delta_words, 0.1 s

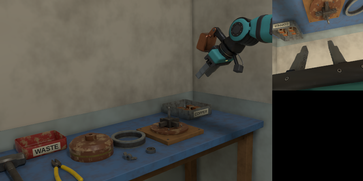R 253 152 1080, -49 68 54, -75 0 -67, 50. Base. Camera 405, -1 19 98, 100 4 0

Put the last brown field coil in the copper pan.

done
